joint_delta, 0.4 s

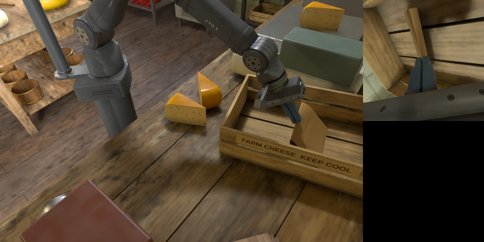R joints 37 53 69 8 24 77, 641 -452 882, 49 -29 -82, -71 42 -57, 1. Camera 312 -958 1418, 0 72 -70, 99 -8 -8

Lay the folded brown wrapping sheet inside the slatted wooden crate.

R503518540522459475499
